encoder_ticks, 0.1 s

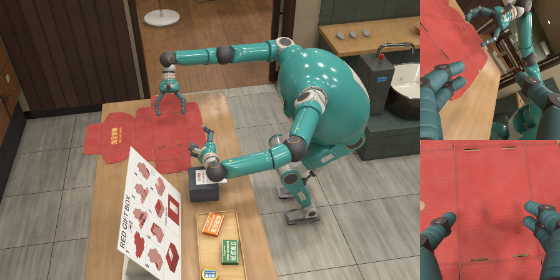R joints 132 19 -45 22 87 -88 31, 704 81 73, 4 51 -86, 100 0 5, 93, tips 0 -56 146, 12 54 146, -12 54 146. L joints 94 94 -63 65 3 84 -132, 590 348 126, 17 -98 -13, -57 -20 79, 68, tips 0 43 146, 12 -41 147, -12 -42 147. Torso joints 235. Base. Camera 642 1631 1218, -5 -76 -65, -99 10 -4
3553,2269,1538,2299,3042,1048,2402,93,0,-56,146,12,54,146,-12,54,146,3116,3117,1329,2788,2078,3006,552,68,0,43,146,12,-41,147,-12,-42,147,235,0,0,2048

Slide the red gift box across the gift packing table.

3553,2269,1538,2299,3042,1048,2402,94,0,-57,146,12,55,146,-12,55,146,3116,3117,1329,2788,2077,3006,553,77,0,47,146,12,-46,147,-12,-46,147,235,0,0,2048
